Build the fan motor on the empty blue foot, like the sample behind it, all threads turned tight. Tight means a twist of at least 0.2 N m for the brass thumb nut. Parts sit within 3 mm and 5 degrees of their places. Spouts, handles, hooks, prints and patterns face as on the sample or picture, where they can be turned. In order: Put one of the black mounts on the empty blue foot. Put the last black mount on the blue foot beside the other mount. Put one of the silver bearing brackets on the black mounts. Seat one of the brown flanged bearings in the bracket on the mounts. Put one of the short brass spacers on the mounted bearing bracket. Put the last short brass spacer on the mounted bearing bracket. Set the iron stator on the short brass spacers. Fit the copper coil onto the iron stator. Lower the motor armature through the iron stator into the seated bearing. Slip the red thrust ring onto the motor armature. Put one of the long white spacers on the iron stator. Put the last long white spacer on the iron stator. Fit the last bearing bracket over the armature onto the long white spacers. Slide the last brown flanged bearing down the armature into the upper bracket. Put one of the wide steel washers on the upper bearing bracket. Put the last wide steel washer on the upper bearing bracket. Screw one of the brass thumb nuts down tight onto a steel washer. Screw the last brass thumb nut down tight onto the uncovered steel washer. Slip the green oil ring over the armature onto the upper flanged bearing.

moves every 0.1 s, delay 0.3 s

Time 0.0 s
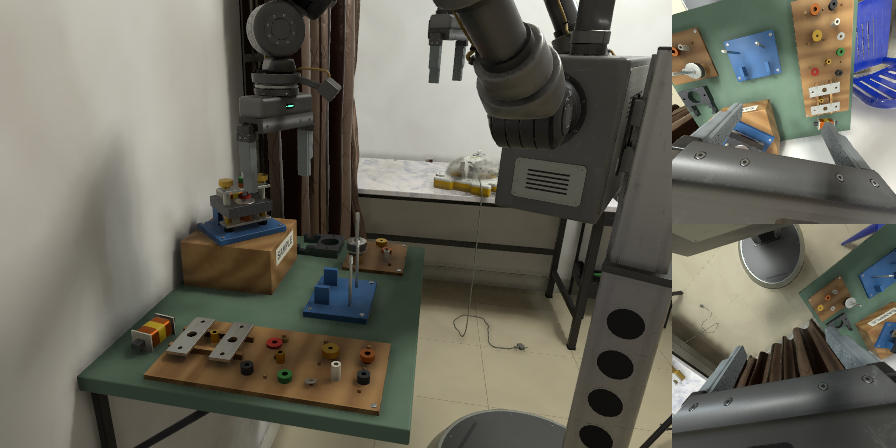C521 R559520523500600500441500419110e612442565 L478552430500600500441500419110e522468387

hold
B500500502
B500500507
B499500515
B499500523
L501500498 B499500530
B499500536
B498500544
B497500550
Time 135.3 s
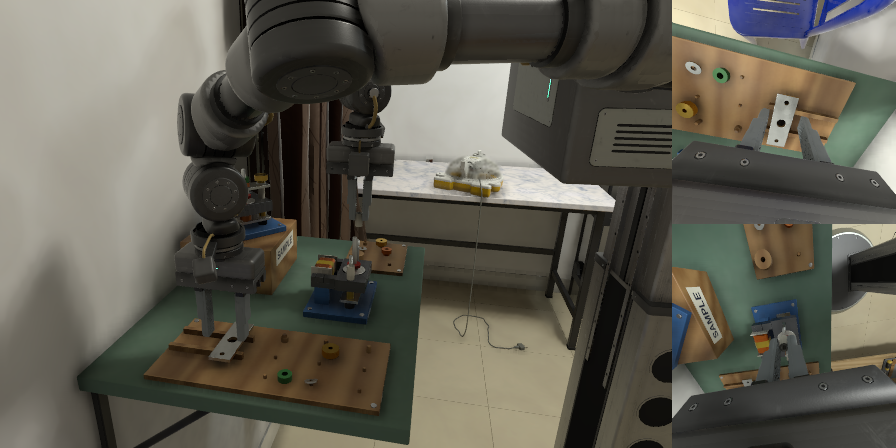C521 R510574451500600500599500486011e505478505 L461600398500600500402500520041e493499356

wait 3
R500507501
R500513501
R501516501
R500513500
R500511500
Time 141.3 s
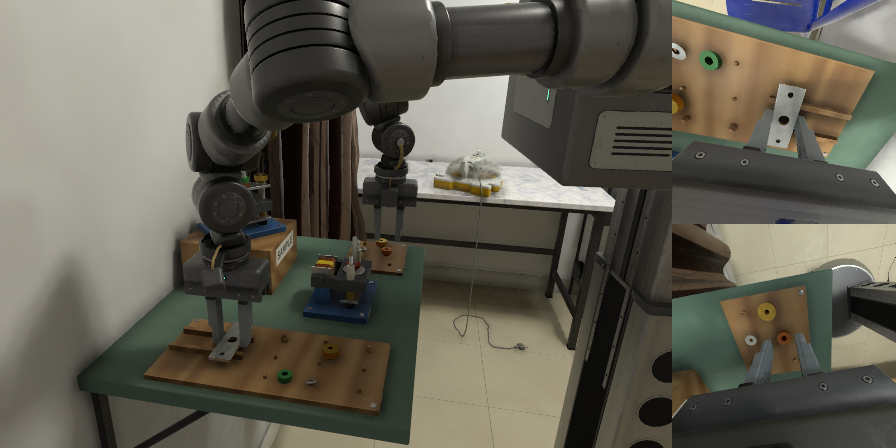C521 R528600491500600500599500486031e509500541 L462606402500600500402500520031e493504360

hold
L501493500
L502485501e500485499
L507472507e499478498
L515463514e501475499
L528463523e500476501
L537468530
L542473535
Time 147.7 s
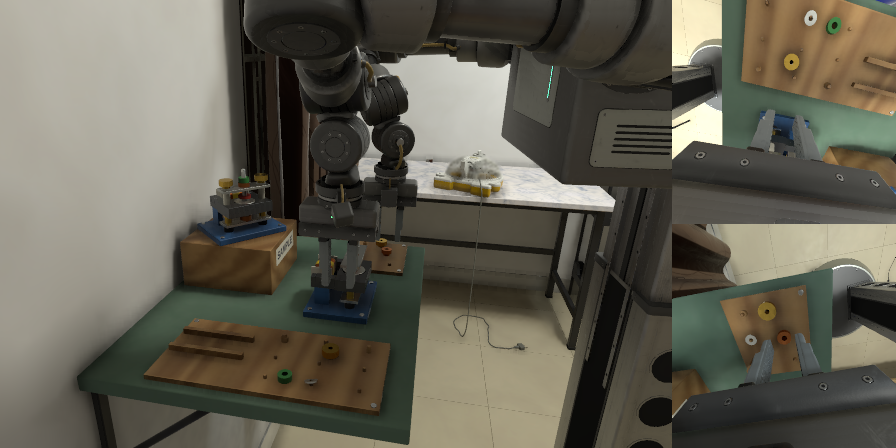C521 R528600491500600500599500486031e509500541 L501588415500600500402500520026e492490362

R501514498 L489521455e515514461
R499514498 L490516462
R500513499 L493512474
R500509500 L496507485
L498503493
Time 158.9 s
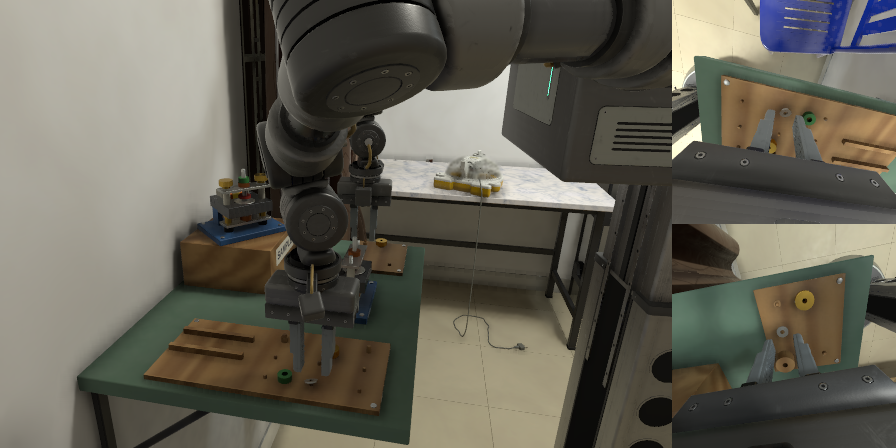C521 R515601493500600500599500486027e510497543 L493603383500600500402500520026e502499334

hold
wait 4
R500506500
R500513500
R500516500e499511496
R499513500
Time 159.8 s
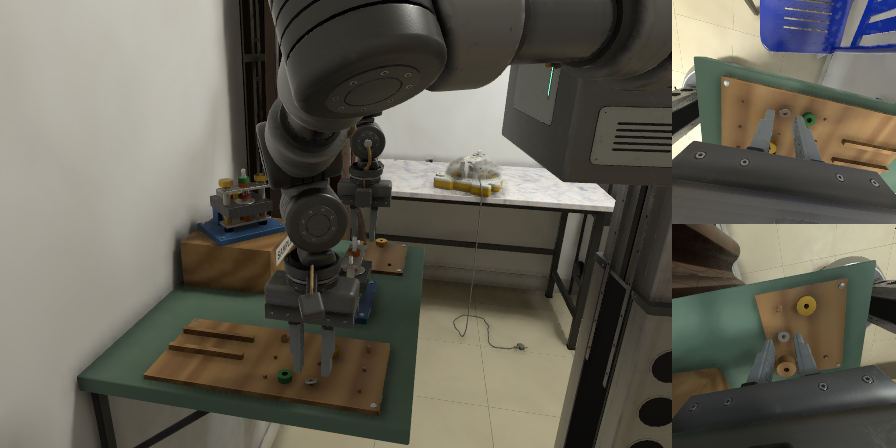C521 R515601494500600500599500486027e511498544 L493603383500600500402500520026e502499334

R500507500
hold
hold
R500500500500500500483
hold
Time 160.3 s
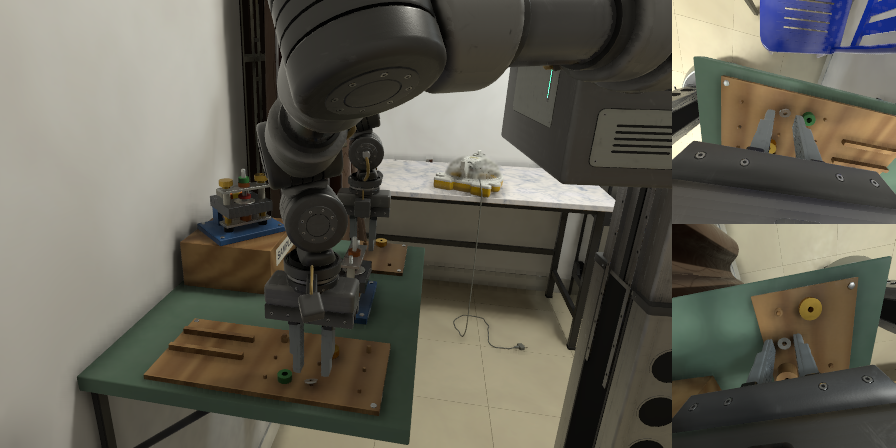C521 R515607494500600500599500486027e510502543 L493603383500600500402500520026e502499334

hold
hold
hold
hold
R500494500
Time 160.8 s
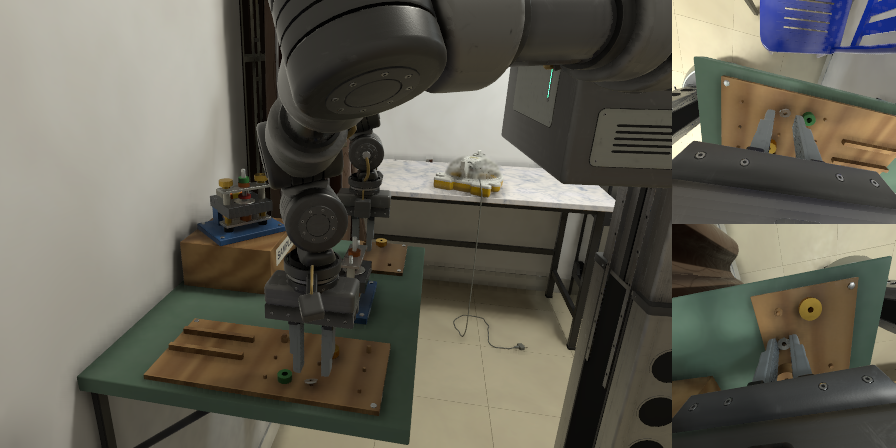C521 R515607494500600500599500486017e510502543 L493603383500600500402500520026e502499334

R500486499
R499474493
R499467484500501500500
R497466469500502500500
R495469457500503500500e488473459
R494473449500503500500e488476452
R494475447500503500500
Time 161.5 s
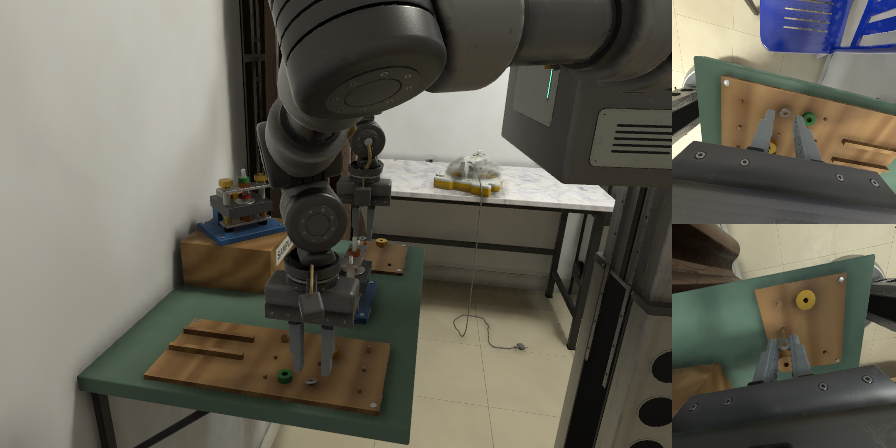C521 R515600492500600500599500486017e510495542 L493603383500600500402500520026e502499334

R495478448500503499500
R494477450500503500500
R495480455500503500500
R496483462
R497488473
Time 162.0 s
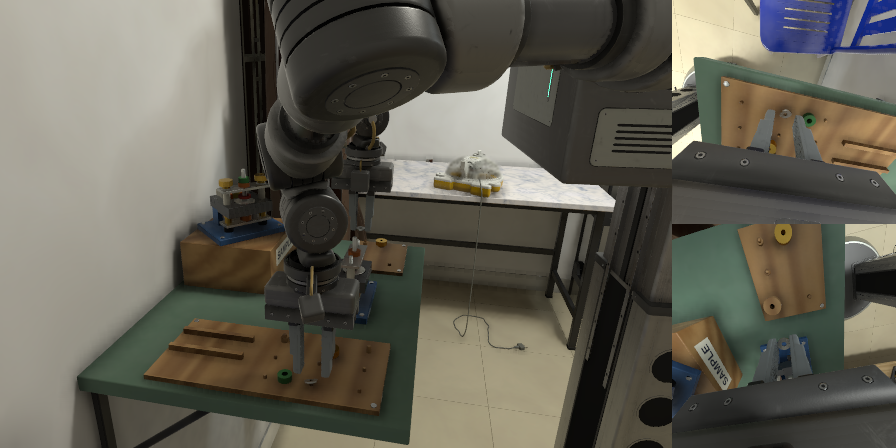C521 R512585468500600500598500481017e505485520 L493603383500600500402500520026e502499334

R498493483499501500500
R499496492
hold
hold
hold
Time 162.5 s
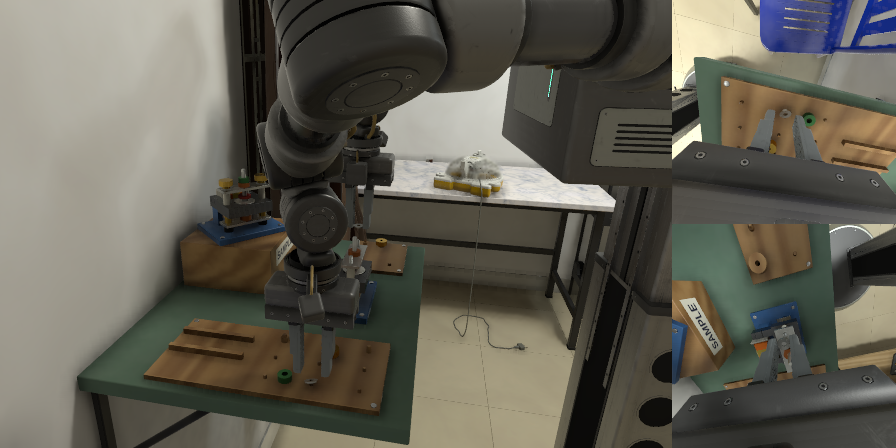C521 R510578451500600500597500478017e505481505 L493603383500600500402500520026e502499334

hold
hold
hold
hold
R501507501
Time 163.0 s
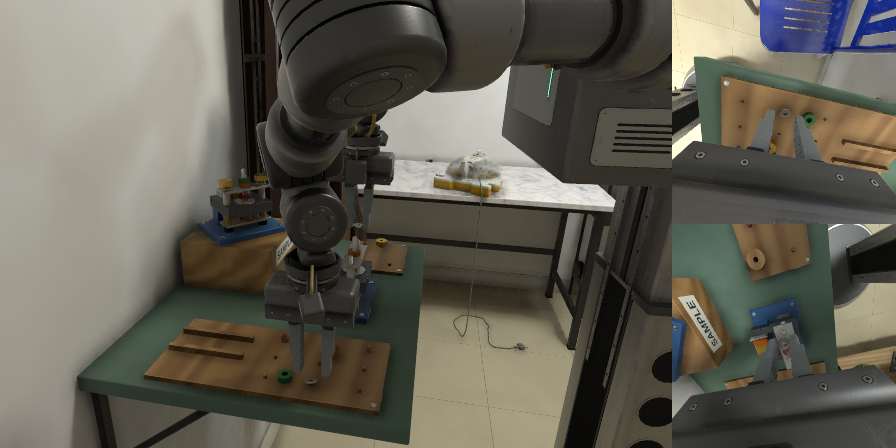C521 R510577450500600499597500477017e505481505 L493603383500600500402500520026e502499334

R501513501501500500500e499507496
R501516501e499509495
R500514500
R500512500
R500509500
R500505500
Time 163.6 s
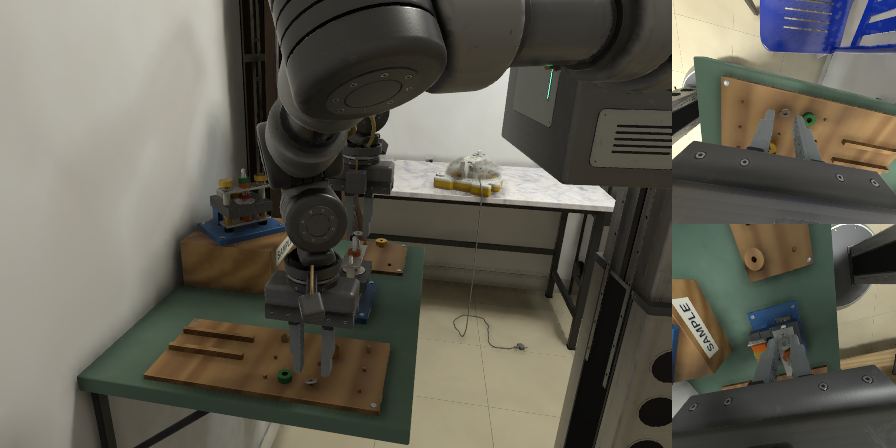C521 R510582451500600500597500477017e505483504 L493603383500600500402500520026e502499334

hold
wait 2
R501502500
R501505500
R500506500
R500505500
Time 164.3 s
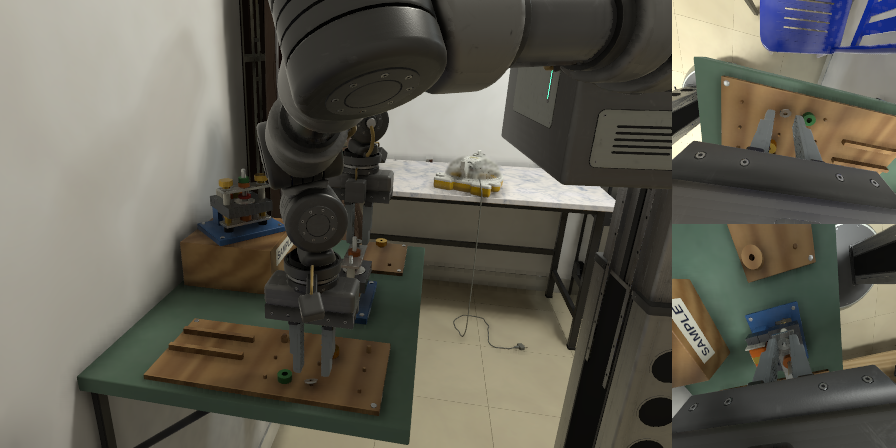C521 R510585451500600500597500477017e504486503 L493603383500600500402500520026e502499334

R500503500
hold
hold
R500501501500500500510
R500501501500500500507
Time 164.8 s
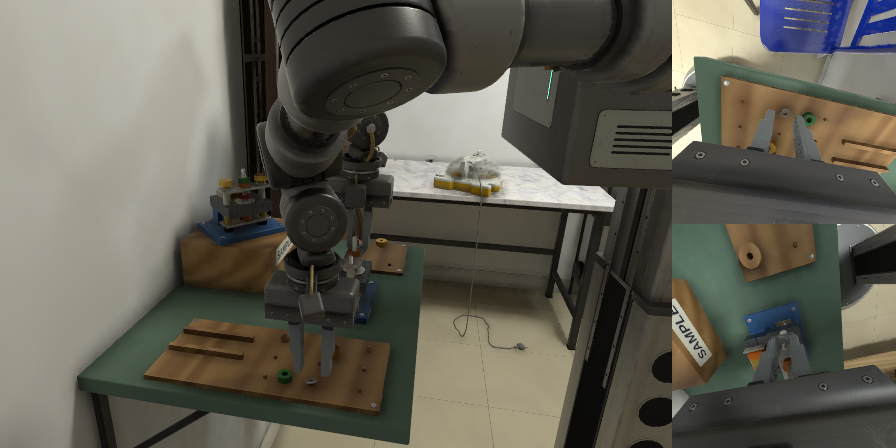C521 R510587450500600500597500477017e504488503 L493603383500600500402500520026e502499334

hold
hold
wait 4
R500495500
R501489501 L500500500499499500497
R502486505500498500500 L500499500498498500500
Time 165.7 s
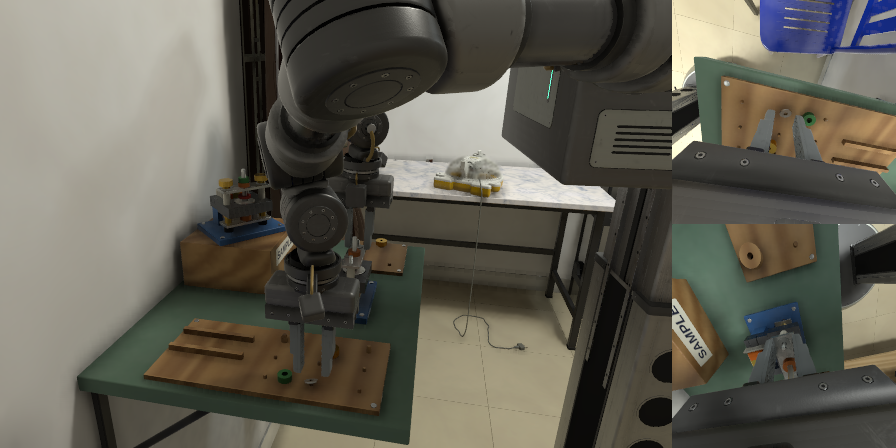C521 R510587451500600500597500477024e504488503 L493603383500600500402500520026e502499334

R504489512500496500510 L500499500496496501500
R508498526500491500500 L499499500492493501500
R511508539500488500500e501500531 L499498500488490502500
R514515548500484500500 L499498500485488501500
R515518552500483500500 L499497499484487501500
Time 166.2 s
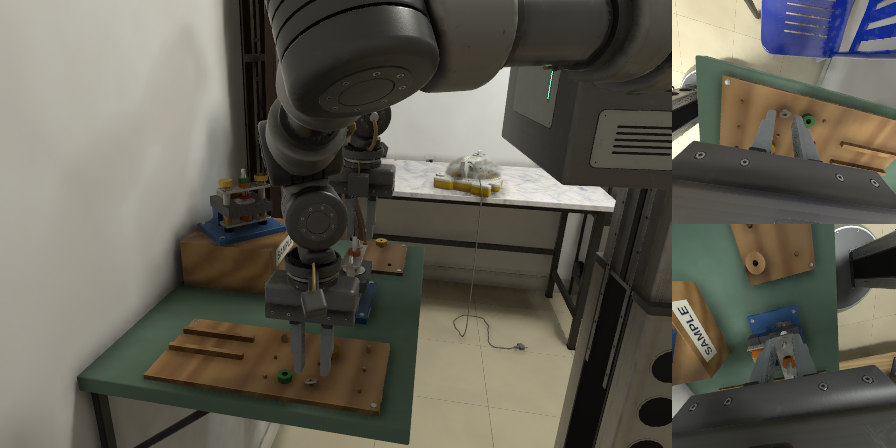C521 R511583452500600500598500480024e504485505 L493603383500600498401500517023e501499335

R516519552500483500500 L499497499483487500500
R517520552500483500500 L500497498483487499500e488501546
R517519551500483500500 L501498499485488499500e491498544
R516519551500483500500 L501499499488490499500e493494538
R515517546501485499500 L501506499491493499500
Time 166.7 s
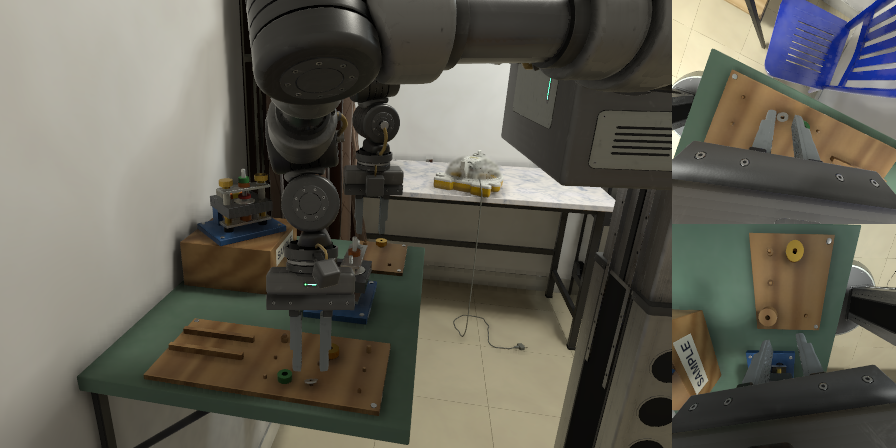C521 R517590475499600500600501505034e505488525 L492602382501597474400500497023e494498353

R512514539501487499500 L500512499495496499500
R509510527500491500500 L501516499498498499500
R505506516500494500500 L500514499
R503503507 L500508500
L500503500
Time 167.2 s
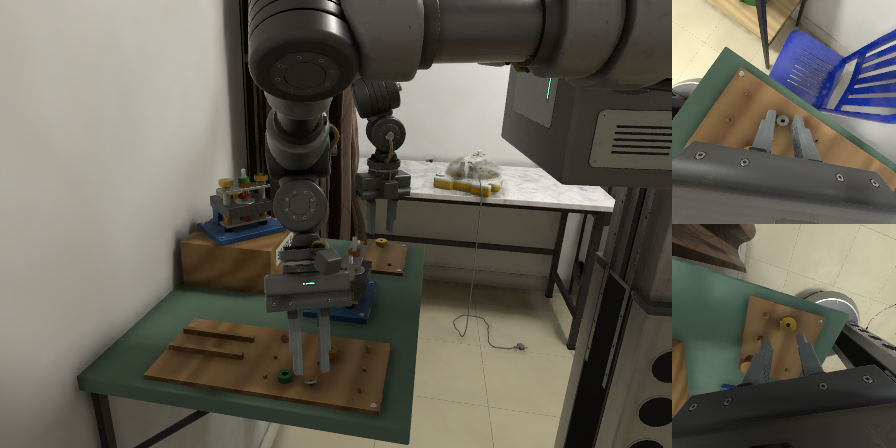C521 R525599499500600500594500533034e512495547 L492605382508590457402500482023e491499369

hold
L500500500500500500486
hold
L500500500
hold
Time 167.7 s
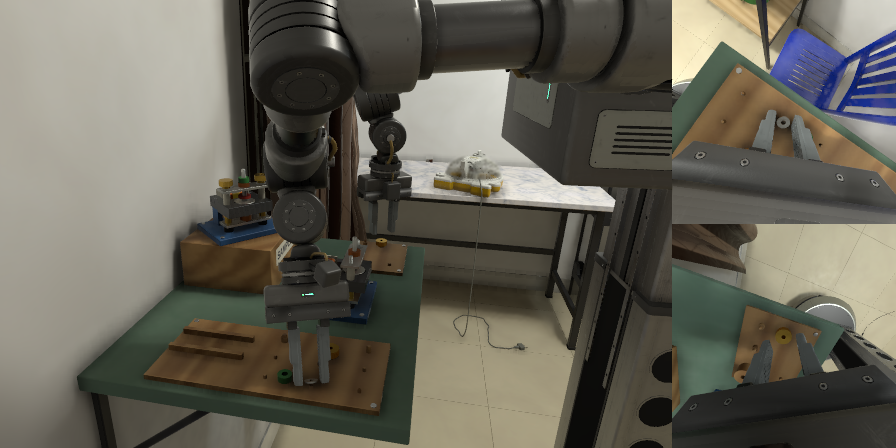C521 R526600502500600500593500536034e514497552 L492608382508590457402500481023e491503370

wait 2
L500493500
L501485502
L503472510503502501500e500471503
Re501503502 L506465521505505501500e500459507
L510464537509508501500e501460510
L514472549512510500500e502474510
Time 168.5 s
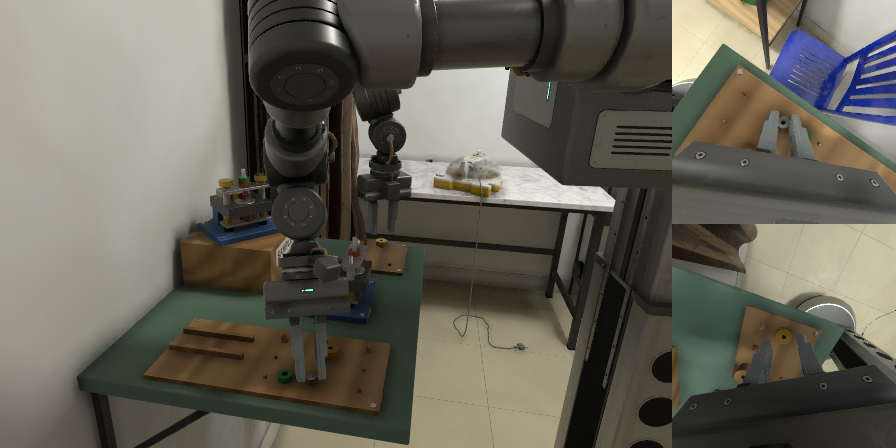C521 R526600502500600500593500536034e514497552 L492605382508590457402500481016e491501369

L514473557515512500500e502477509
L516478557515513500500e502482512
L516478557515513500500e502484512
L516478557515512499500e502487512
L514479552514511498500e502489509
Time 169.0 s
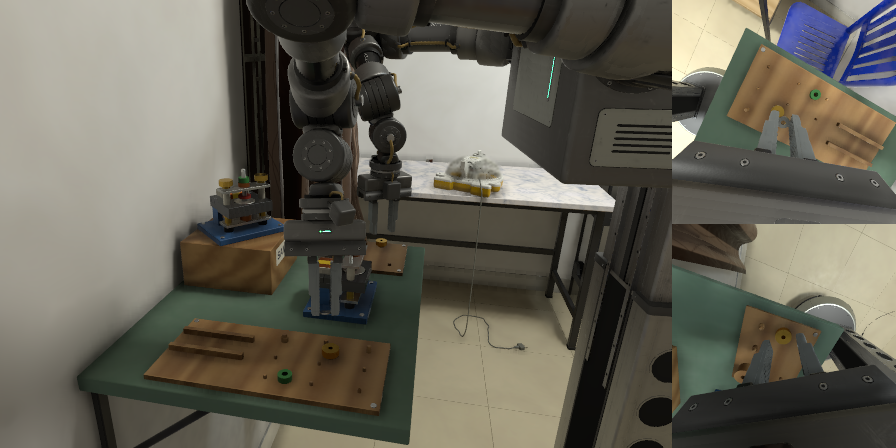C521 R526600502500600500593500536034e515498552 L497590401502596471400500495016e492485374

L513483544512510498500
L510488532509507498500
L506492519506504499500
L503496509503502499500
hold
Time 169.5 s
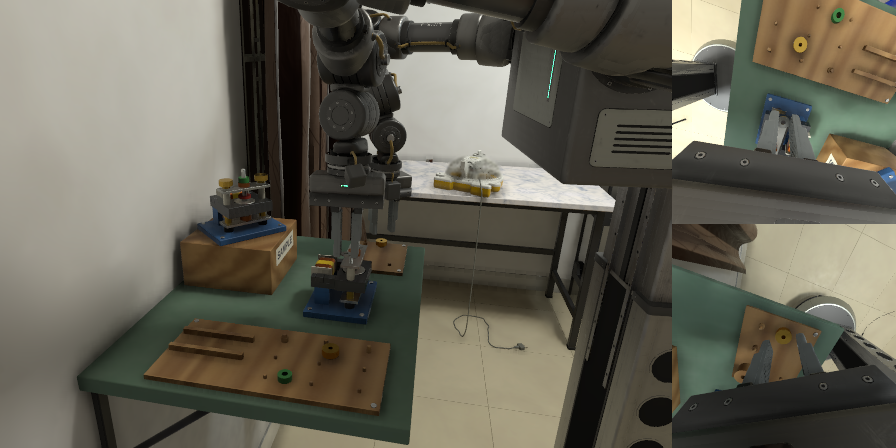C521 R526600502500600500593500536034e515498552 L505580427500600495401501516016e493479380

hold
hold
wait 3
L500506500
L500512500
L500515500
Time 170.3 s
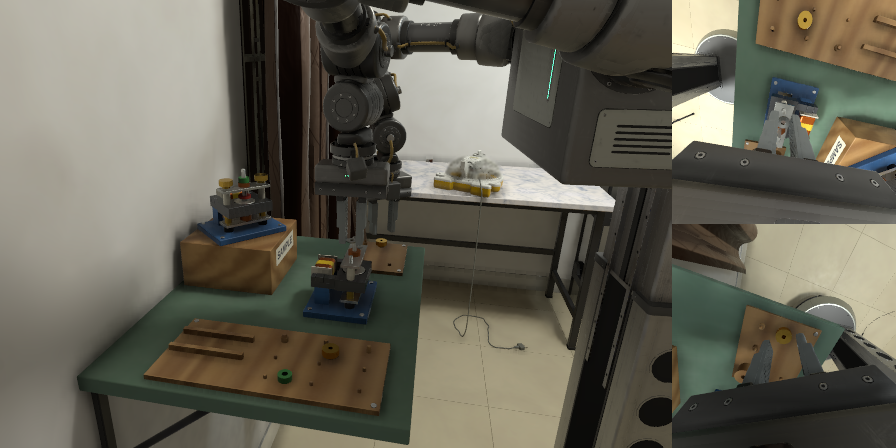C521 R526600502500600500593500536034e515498552 L506578432501600500402501520016e493478381

L500514500
L499512500
L500510499
hold
L500502500
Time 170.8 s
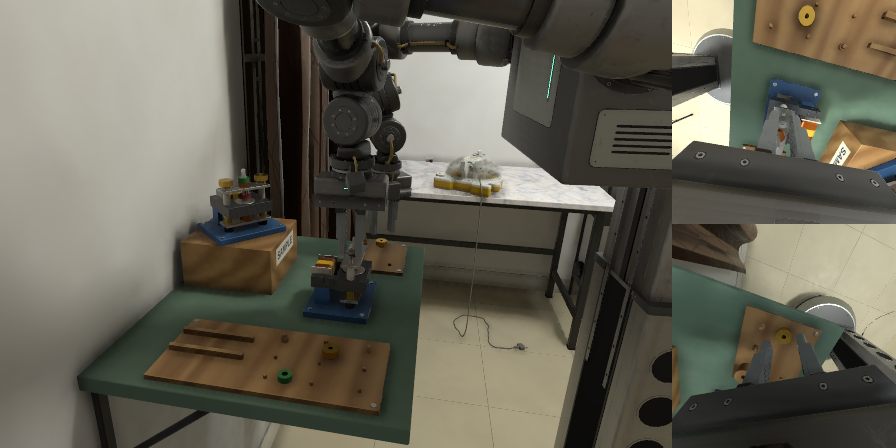C521 R526600502500600500593500536034e515498552 L506583432501600500402501519016e492482381

hold
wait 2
L501502500
L501504500
L500506500
L500506500
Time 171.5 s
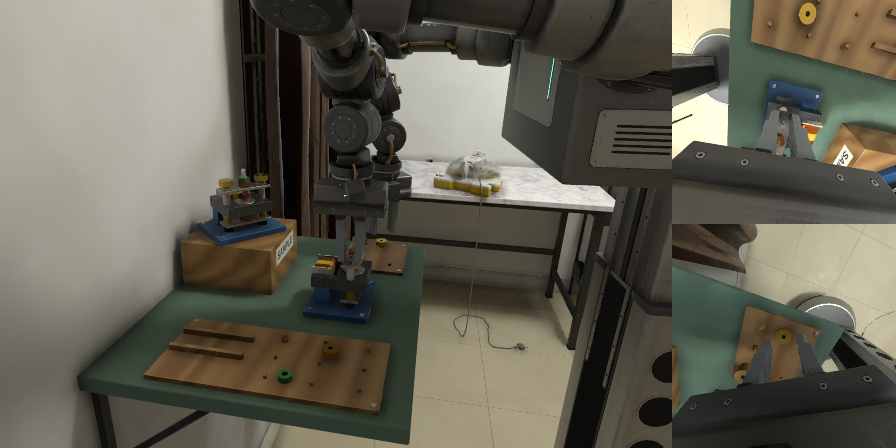C521 R526600502500600500593500536034e515498552 L506585432501600500402501520016e492485381

hold
hold
L500501500499500500510
L500501500499500500508
hold
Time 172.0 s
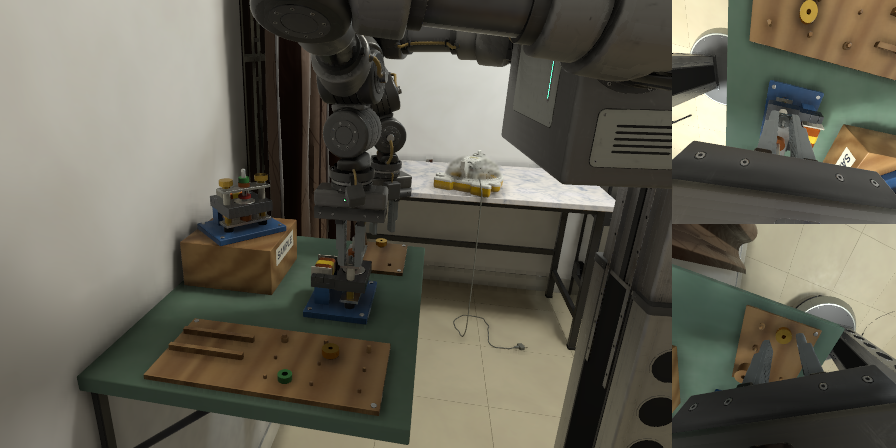C521 R526600502500600500593500536034e515498552 L506587432501600500402501520016e492486382

hold
hold
hold
L500496499
L500491499
L500487497
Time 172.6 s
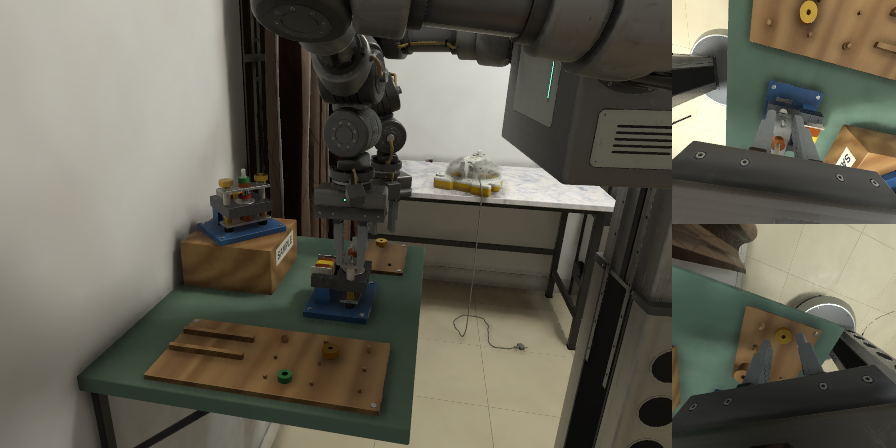C521 R526600502500600500593500536034e515498552 L506587432501600499402501520024e492486382

L499489492500500500510e501488490
L496498481e500494480
L493509470e499503470
L491518461e500513464
L490523457501500500500e502517459
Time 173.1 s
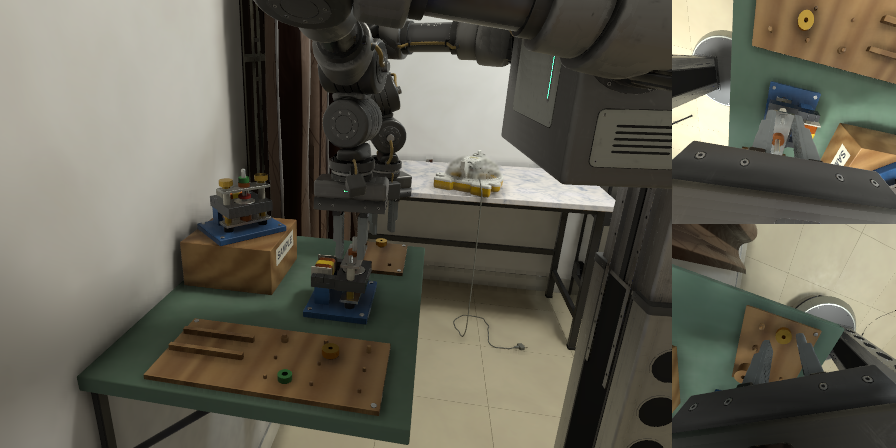C521 R526600502500600500593500536034e515498552 L506583430501600499402501520031e492483381

L490526455e504519457
L491525456
L492522462500500501500
L493518468
L495512478
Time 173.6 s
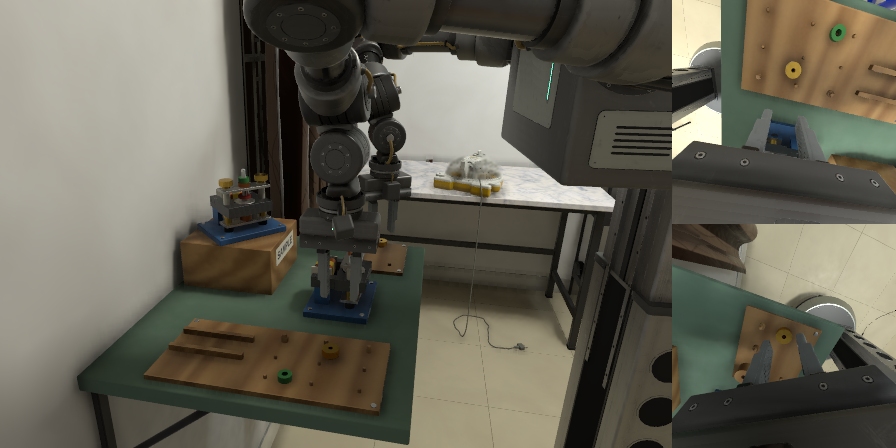C521 R526600502500600500593500536034e515498552 L501593410501600500402501520034e493488363

R500500501 L497507486
L498503494
hold
hold
hold
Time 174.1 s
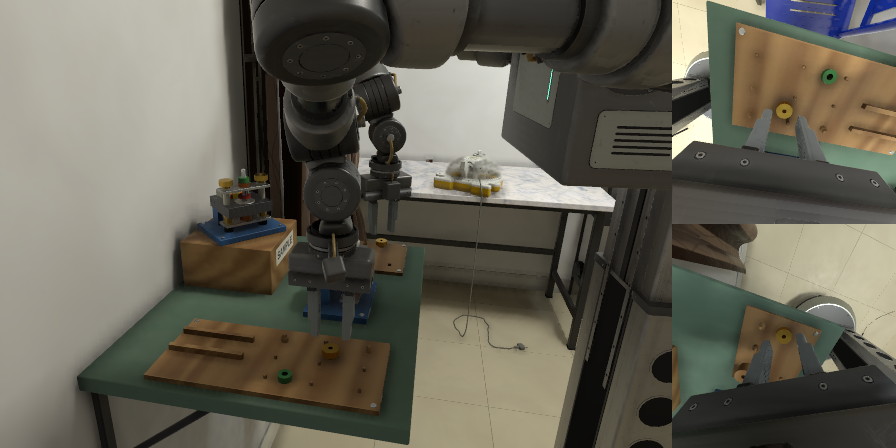C521 R526600502500600500593500536034e515498552 L499600398500600500402500520034e495494349

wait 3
L501504500
L501508500
L501513500
L500515500
L500514500
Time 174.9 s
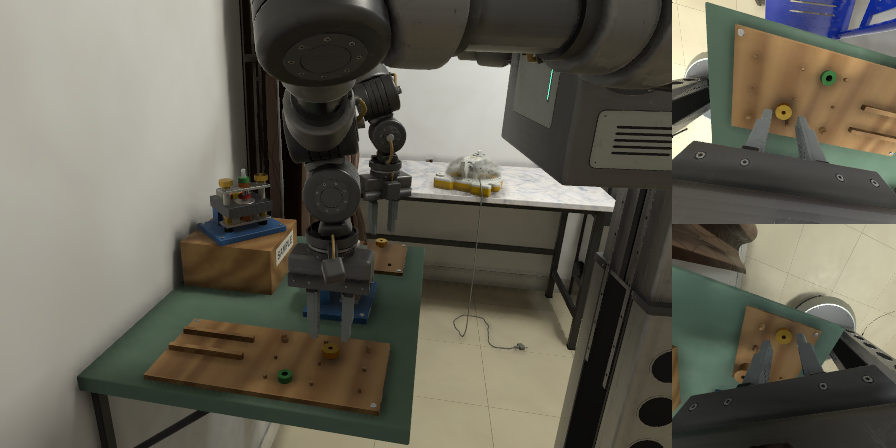C521 R526600502500600500593500536034e515498553 L498600398500600500402500520034e496495349

L500509500
L500504500
hold
L500500500
L500500500500500500482
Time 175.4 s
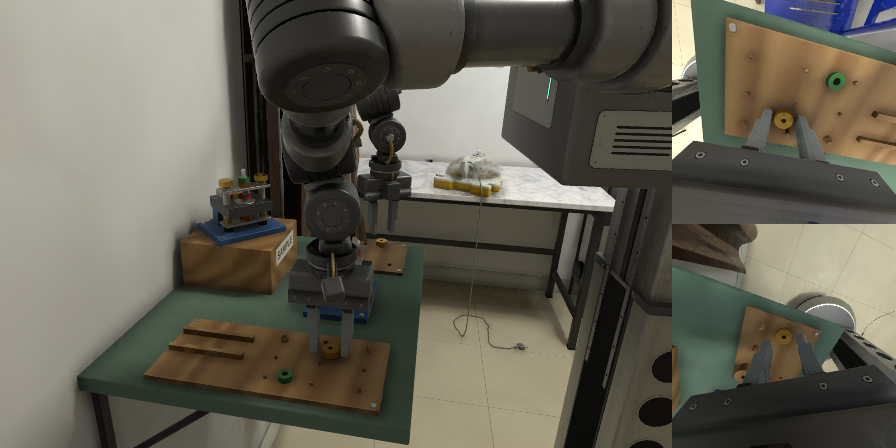C521 R526600502500600500593500536034e515498552 L498606398500600500402500520034e495500349

hold
hold
hold
hold
hold
hold
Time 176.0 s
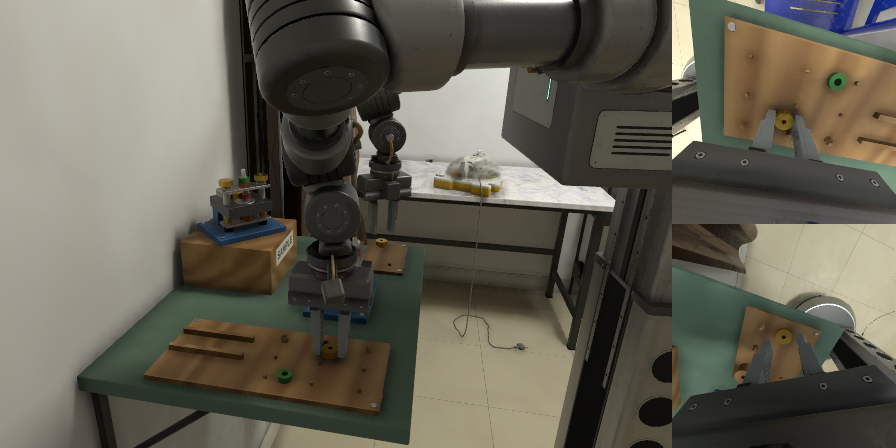C521 R526600502500600500593500536034e515498552 L498607398500600500402500520024e495500349

L501500500500500500490
hold
hold
L500500500
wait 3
L500494500
L500487501
L501476505
L503467511
L505463523
